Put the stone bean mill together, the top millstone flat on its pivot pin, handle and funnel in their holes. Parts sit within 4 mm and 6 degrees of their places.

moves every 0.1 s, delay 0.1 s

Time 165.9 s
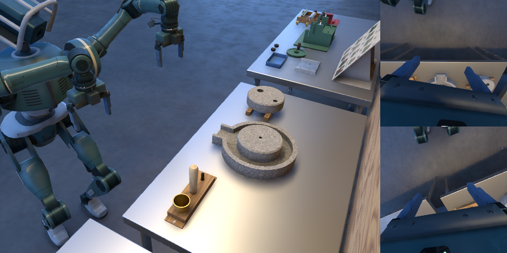C538 R423659459500600500567500575110e355615430 L483648550499600500567500574110e439610608

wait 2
B502503501
B504506502
B507509503
B509512503
B510514504
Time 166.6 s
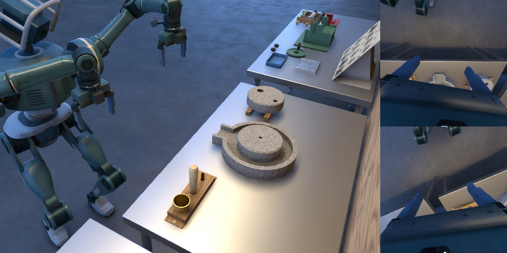C538 R427659460500600500566500575110e358615431 L486648551499600500566500575110e441610609

B512517505
B514520506
B516522506
B517524507
B519527508
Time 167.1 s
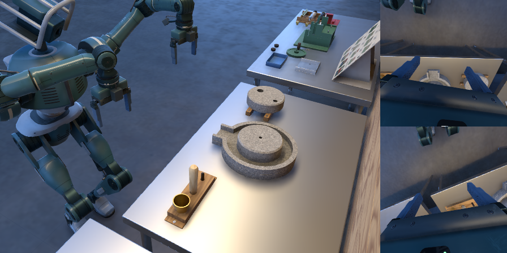C538 R441659465500600500565500576110e372615434 L498648557499600500565500576110e451610614

B521529509
B522530509
B523532509
B524534510
B525535511
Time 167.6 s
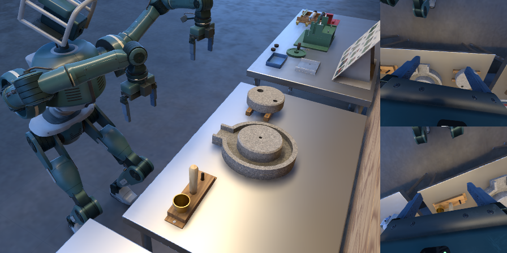C538 R463659473500600500562500579110e395615439 L517648567499600500562500578110e468610622

B526536511
B527537511
B527538511
B528539511
B528539511
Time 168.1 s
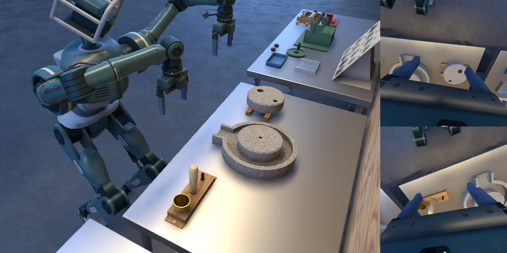C538 R491659484500600500558500581110e423615447 L541648580499600500559501581110e489610633

B528539512
B528540512
B528539512
B527538511
B527538511
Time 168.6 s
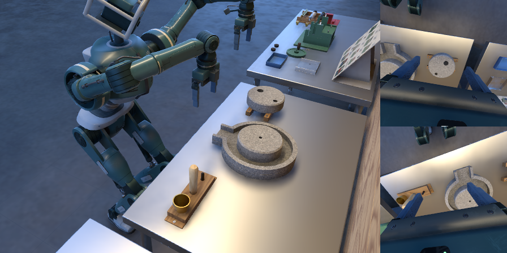C538 R516659495500600500555500583110e453615457 L562648594499600500555501583110e510610645

B526537511
B526536511
B525534510
B524533509
B522532509
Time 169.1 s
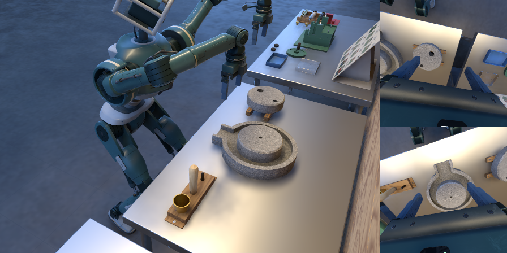C538 R542659508500600500552500586110e481615467 L584648608499600500552501586110e530610658

B521530509
B520527509
B518525508
B516523506
B515521506
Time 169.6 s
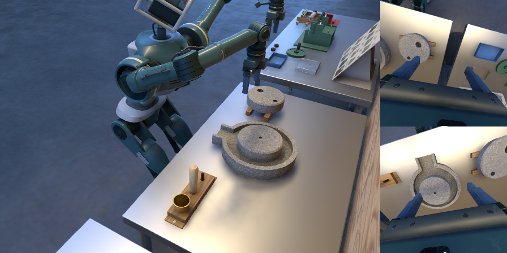C538 R563659520500600500548500587110e502615476 L602648622499600500549501587110e545610668

B513518505
B511515505
B509512504
B507510503
B505507502
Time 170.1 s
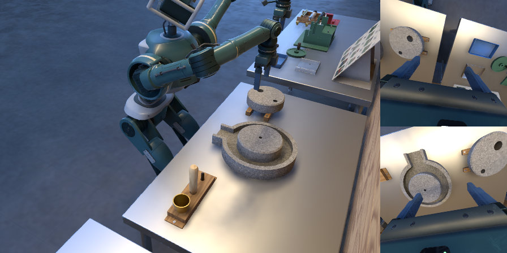C538 R574659526500600500547500588110e514615482 L611648629499600500547501588110e553610675

B503504501
hold
hold
hold
hold
hold
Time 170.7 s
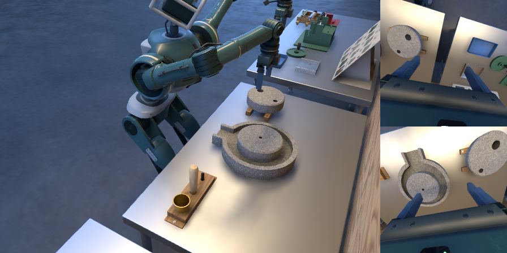C538 R576659527500600500547500588110e517615483 L612648630499600500547501588110e555610676

hold
L500500502500499500500
L499500505499497500500
L499501508499494500500
L498501510499492500500e493503507
L498502513498490500500e491504509
L497503515497488500500e491506511
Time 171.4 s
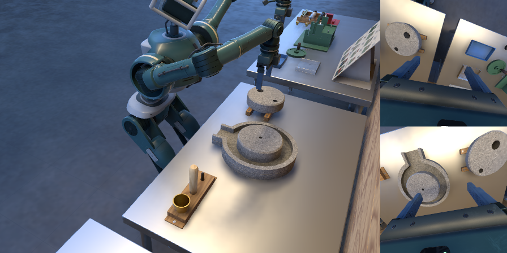C538 R576659527500600500547500588110e517616483 L612648633500600498540502592110e554611678

L497504516497487500500e490509512
L496505517496485500500e490511513
L496507518496484501500e489513514
L495509517495483502500e490514514
L495511515495483502500
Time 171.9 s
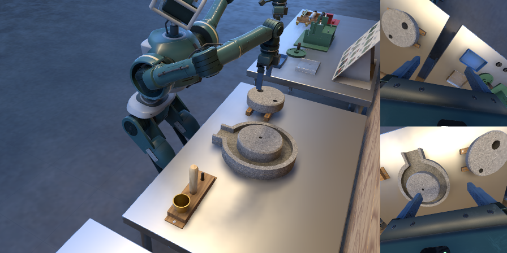C538 R576659527500600500547500588110e517616483 L610651642501600491514509599110e548617686

L495513513495482503500
L495515510494482504500
L495516507493482504500e494523512
L495517504493483505500e497526511
L496518500494484506500e500525508
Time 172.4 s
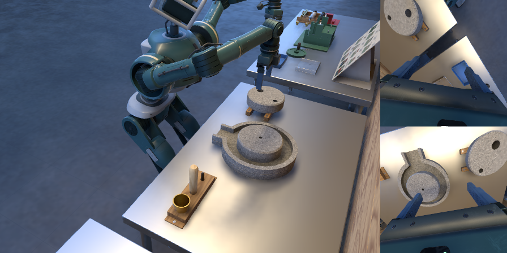C538 R576659527500600500547500588110e517615483 L607659649500598480479520596110e543628693

L497518495494485506500e502524506
L498517490495486507500e505524504
L498516487495487507500e508524502
L499515484496488507500e510522500
L499512481497489506500e512519498
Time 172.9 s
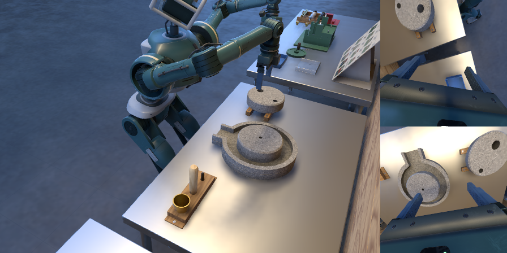C538 R576659527500600500547500588110e517616483 L605668645495595468450525583110e545641696

L499510479497490506500e513518497
L499507478498491506500e514514495
L499505477499492506500e515510495
L499504477500492505500e515507494
L499502478501493504500e514506492
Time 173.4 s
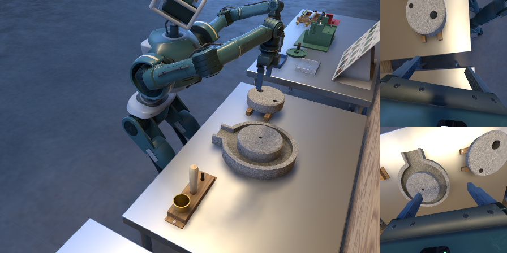C538 R576659527500600500547500588110e517616483 L604673633490592463433521571110e552650694

L499501479502494503500e514504492
L499499481502494503500e513503492
L499498483502494502500e511501493
L498498485502495501500e511501493
Re500500501 L498497487502496501500e508496494
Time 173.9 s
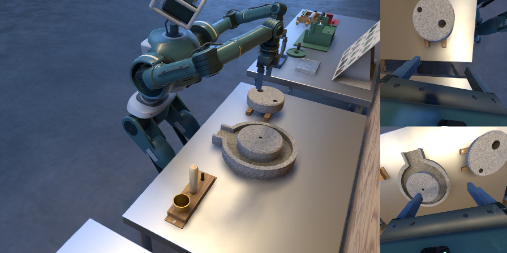C538 R576659527500600500547500588110e517615483 L604674622489593465423514562110e560652689

L499497489502496501500e507495494
L499496490502496501500e507494494
L499497492502497500500e505496495
L499499495502498500500e502497497
L499499496501498500500
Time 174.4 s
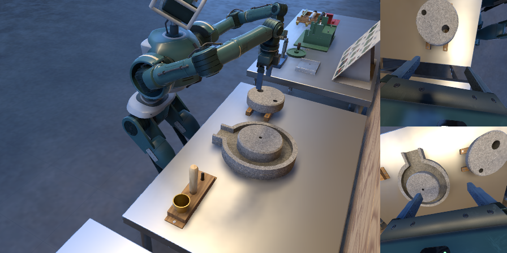C538 R576659527500600500547500588110e517615483 L603672617490594468419511558110e564650686

hold
hold
hold
R492504490499504499494
R484509478497509498484
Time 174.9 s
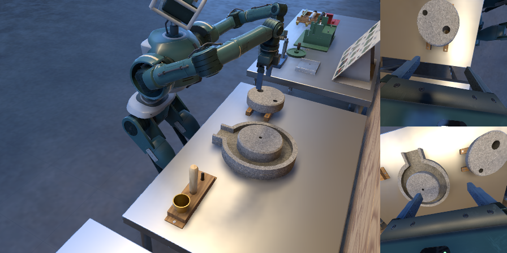C538 R576659527500600500547500588110e517615483 L603672615490595469418510556110e564650686

R476513467496513498500
R471516461496516497488
R469517459495517497500
R468517458495518497489e462503472
R468517457495518497500e461504475
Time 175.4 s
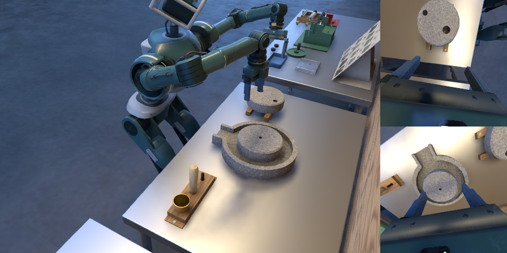C538 R563666510504600492567503574085e502617468 L603672615490595469418510556110e564650686

R467517457495518497488e461507477
R468517458495517498500e461510479
R468517457494517498489
R468517457494517497500
R467517458495518497489
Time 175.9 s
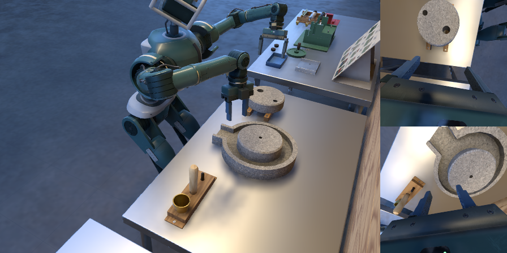C538 R545676486505598481588505547056e480622455 L603672615490595469418510556110e564650686

R467517458495518497500
R468517458494517497489e460520492
R468520459494517498500e462521495
R469523462495517498496e464523497
R473529466496512498500
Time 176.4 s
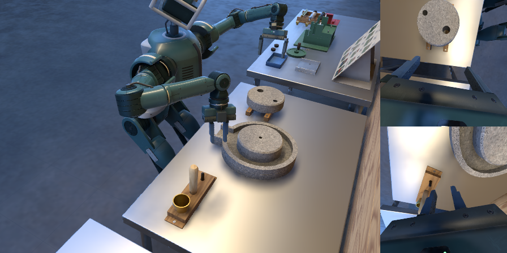C538 R527686463503595470599502515035e457633449 L603672615490595469418510556110e564650686

R477534470497507499500
R482534477499503500500
R488528485
R494516493
R499505498
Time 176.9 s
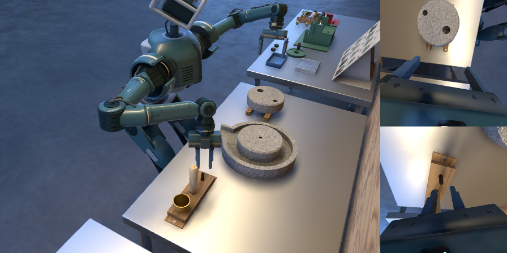C538 R515703449501594466600500502032e443646449 L603672615490595469418510556110e564650686

hold
hold
hold
R500508501
R500517502500500500496
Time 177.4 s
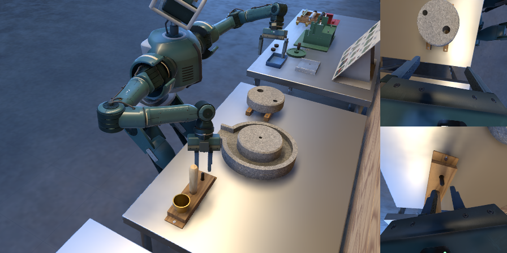C538 R515704448501594466600500502032e442647449 L603672615490595469418510556110e564650686

R500519502
R500516501500500500469
R500511500
hold
hold
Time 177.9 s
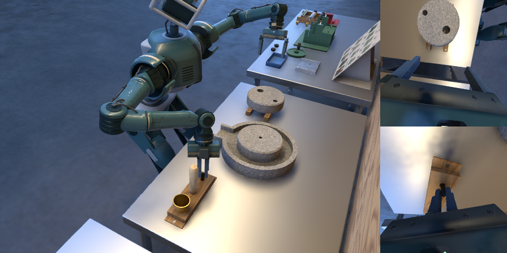C538 R515712449500594466600500502011e443648449 L603672615490595469418510556110e564650686

hold
R500488501
R503475503
R513467509
R524466517
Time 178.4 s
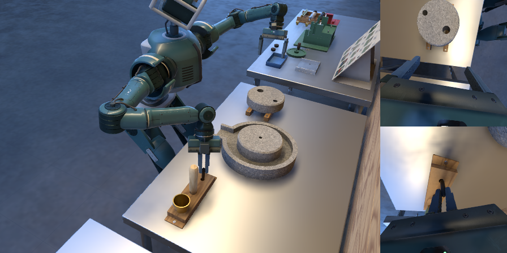C538 R516705450501594466600500502011e443647449 L603672615490595469418510556110e564650686

R532466522 L501500500
R535469524
R538474527e547471505
R541481528e549473509
R543489529e550481511
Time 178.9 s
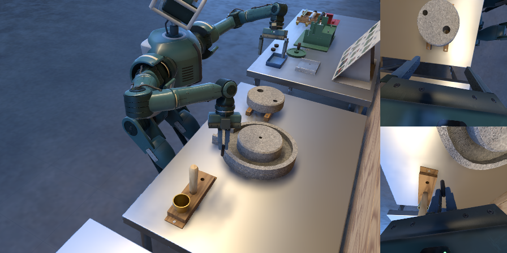C538 R535689463500594466600501502011e465633449 L603672615491595469418510556110e565650686

R544496530e552485515
R544499531
R543500531
R544501531
R543502529
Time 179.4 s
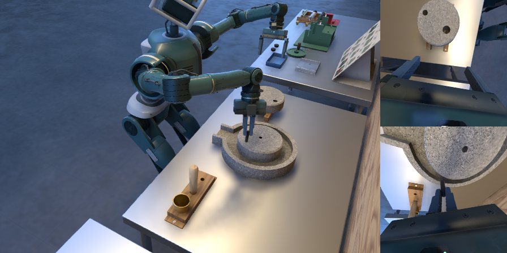C538 R559687480500594466600501502011e493625458 L603672615491595469418510556110e565650686

R536505524
R527507518
R514505509
hold
R500500500
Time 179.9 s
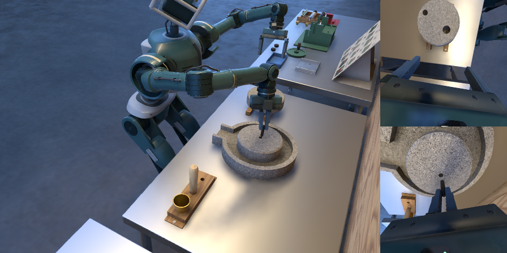C538 R574689489500594466600501502011e511627469 L603672615490595469418510556110e565650686

hold
hold
R500503506
R499506511
R499507506
R499509498
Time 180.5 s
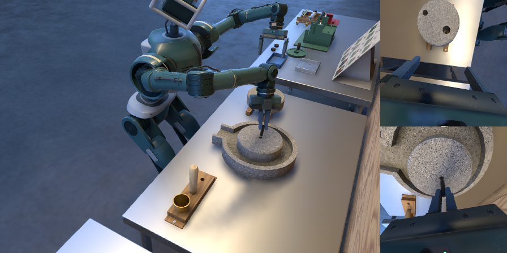C538 R573691492500594466600500502011e512627469 L603672615490595469418510556110e565650686

R500513497
R500515499e502502501
R500516501e502503501
R500514501
R500509501
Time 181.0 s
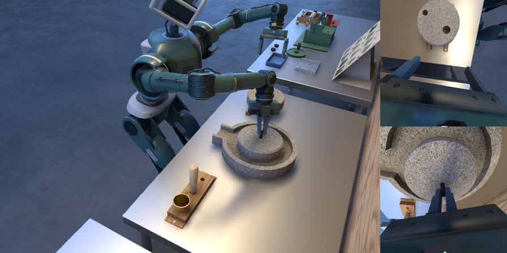C538 R573698491500594466600500502011e513629469 L603672615490595469418510556110e565650686

R500503500
hold
hold
R500500500500500500515
hold
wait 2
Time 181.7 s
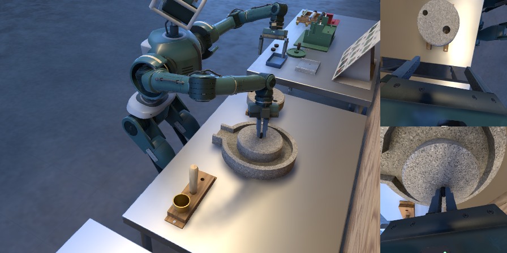C538 R573700492500594466600500502011e513631469 L603672615490595469418510556110e565650686

hold
hold
R500498500 L500501500
R500485501 L498505497500497501500
R501473504501500500513 L496510495500494501500
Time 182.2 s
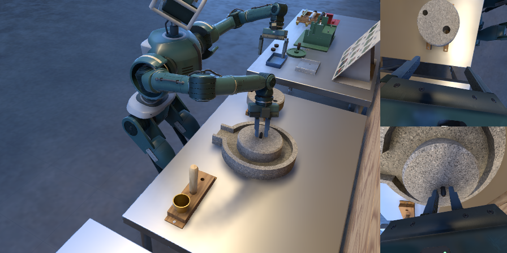C538 R573699492500594466600501502026e513631469 L603672615491595469417510556110e565650686

R507476518507500499500 L495515493499491502500
R513487534512500500528 L494519490498488503500
R517498546516500501500 L493521489498487503500
R519505551518500500525 L493521490498487503500
R519507552519500500500 L494522490498486502500
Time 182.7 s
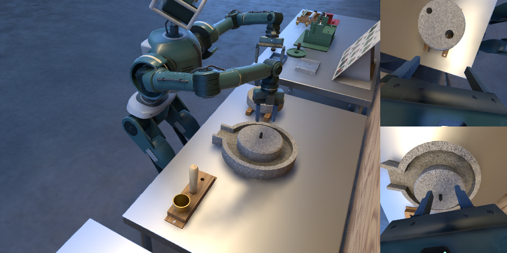C538 R579691508500599485600500502058e517629473 L600682610493594465408507537110e562651688

R519508552519500500523 L494522489498486502500
R519510552518500500500 L494522490498487503500
R519511551518500500523e517518518 L494522491498487503500
R519513551519500500500 L495523492498487503500
R518513549518500500516 L496521493498488503500
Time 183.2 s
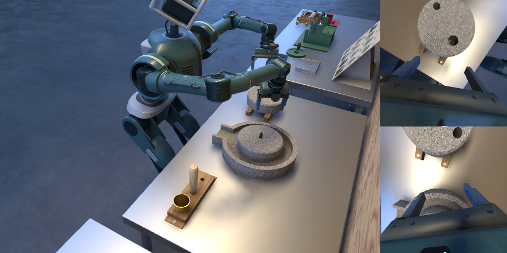C538 R590696537499598520600500502098e527639483 L596694605498592461401503512110e559653690

R515513540515500500500 L497517495498491502500
R511510530512500499500 L498512497499493501500
R506506516507500499500 L499506498
R502502505 L500502499500499500500
hold
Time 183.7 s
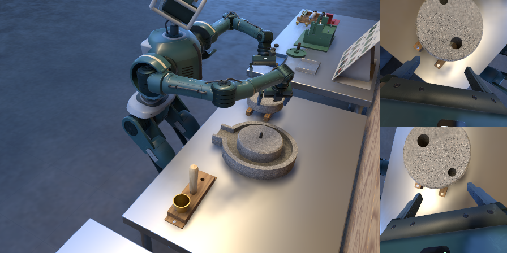C538 R596702553499591541600500502110e533650491 L595701603501591459400500498110e558654691

hold
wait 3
R500513501 L500513498
R500527503 L500527496
R499535505 L500535494
R499534505 L500535494
